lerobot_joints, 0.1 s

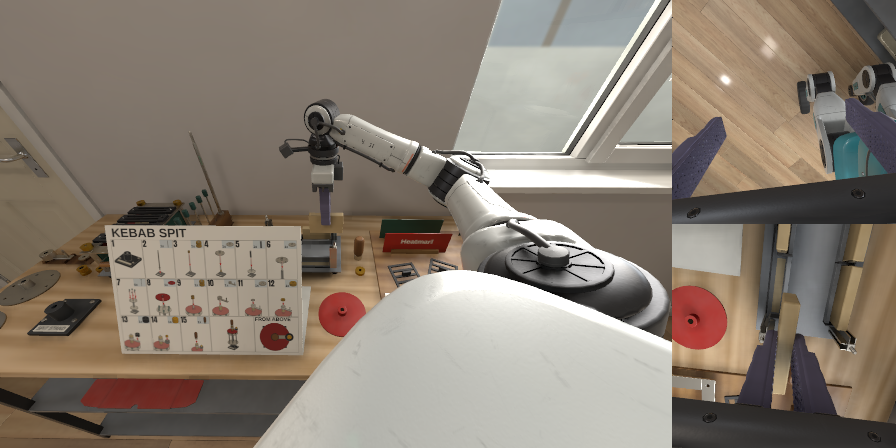R joints 65 67 -48 91 -100 109 -18, 454 -448 194, 0 0 -100, 60 -80 0, 15. L joints 12 127 26 129 -38 92 -135, 248 279 365, 0 0 -100, 0 -100 0, 128. Torso joints 339. Base. Head -52 38. Camera 123 -68 561, 49 -62 -61, -79 -61 0
{"right_j1.pos": 64.9, "right_j2.pos": 67.0, "right_j3.pos": -47.6, "right_j4.pos": 91.2, "right_j5.pos": -99.9, "right_j6.pos": 109.0, "right_j7.pos": -17.7, "right_grip.pos": 12, "left_j1.pos": 11.9, "left_j2.pos": 127.4, "left_j3.pos": 25.9, "left_j4.pos": 129.1, "left_j5.pos": -37.6, "left_j6.pos": 91.8, "left_j7.pos": -135.0, "left_grip.pos": 100, "t1.pos": 338.7, "forward.pos": 0.0, "left.pos": 0.0, "turn_left.pos": 0.0, "pan.pos": -52.1, "tilt.pos": 37.7}

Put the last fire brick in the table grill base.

{"right_j1.pos": 70.0, "right_j2.pos": 62.8, "right_j3.pos": -53.6, "right_j4.pos": 89.8, "right_j5.pos": -99.7, "right_j6.pos": 108.1, "right_j7.pos": -14.5, "right_grip.pos": 0, "left_j1.pos": 12.0, "left_j2.pos": 127.5, "left_j3.pos": 26.0, "left_j4.pos": 128.9, "left_j5.pos": -37.4, "left_j6.pos": 92.0, "left_j7.pos": -135.1, "left_grip.pos": 100, "t1.pos": 337.2, "forward.pos": 0.0, "left.pos": 0.0, "turn_left.pos": 0.0, "pan.pos": -52.1, "tilt.pos": 37.7}
